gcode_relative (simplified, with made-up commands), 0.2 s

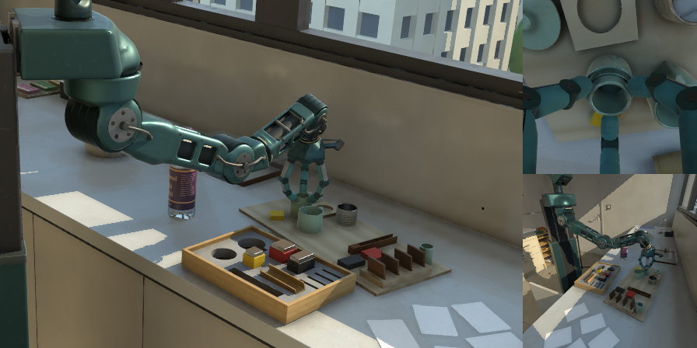R 620 319 938, 1 0 -100, -41 -91 -1, 39, tips 0 -28 152, 24 14 152, -24 14 152. Base. Camera -145 -1353 1663, 34 87 -35, 94 -34 7

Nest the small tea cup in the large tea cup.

G91 G1 X5.4 Y-8.7 Z21.7 A0.2 B-0.4 C-2.0 S46.3
M100 (thumb) 0.0 -5.1 0.1
M100 (index) 4.0 2.6 0.1
M100 (middle) -4.1 2.6 0.1
